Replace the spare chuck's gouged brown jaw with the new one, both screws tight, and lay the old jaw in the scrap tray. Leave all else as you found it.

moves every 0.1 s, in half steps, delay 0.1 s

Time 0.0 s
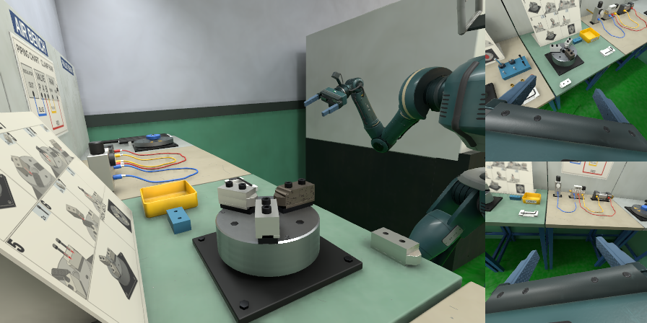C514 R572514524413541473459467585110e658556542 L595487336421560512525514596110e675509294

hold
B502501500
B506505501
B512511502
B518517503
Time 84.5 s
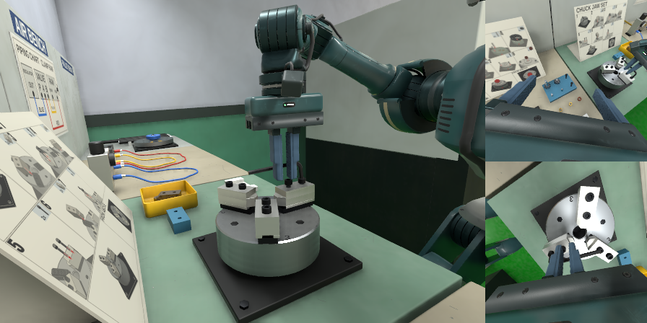C514 R514532352500600500402501480013e542465423 L553487269420560508520514597110e635510231

R534500559500514500500e518478561
R555500536500514500500e523474543
R568498512500516500500e521474523
R567498482502516498500e514478490
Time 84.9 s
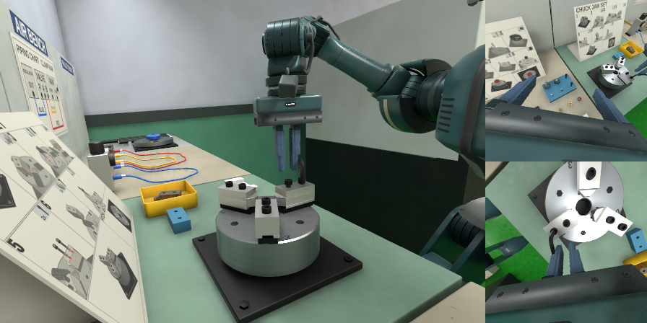C514 R522532362500600500400500491012e547460433 L553487270420560508520514597110e635510231

R554498456500514498500e507482464
R528502439500514498500
R500500432500514500500
R470500439500514500500
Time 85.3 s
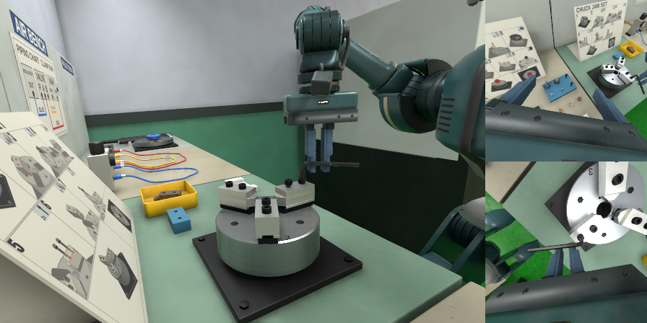C514 R531532353500600500400500502013e547458422 L553487270420560508520514597110e635510231

R447500456500516500500
R435502484500516500500
R432502512500514500500
R445500540498514500500
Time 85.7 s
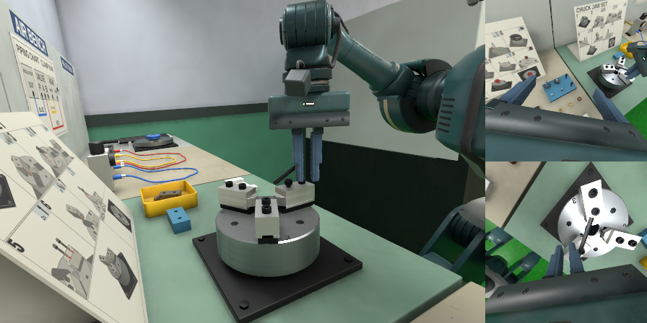C514 R520532346501600501401501514012e544462415 L553487269420560508520514597110e635510231

R464500559498514502500e500494546
R496500568500514502500
R524498563500516500500
R548500546500516500500
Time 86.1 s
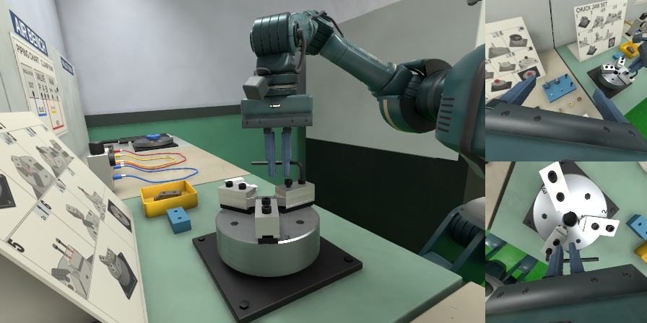C514 R515532358500600500403500525013e546460427 L553487269420560508520514597110e636509231

R563500522500514500500
R568500492502514500500
R559498466502514498500
R538500445500514498500e508486448
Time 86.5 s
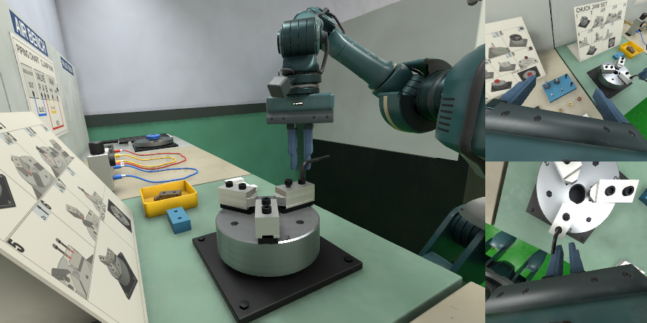C514 R528532361500600500406499535012e549456429 L553487270420560508520514597110e636509231

R516500437500514500500
R505500456500510500500
hold
hold
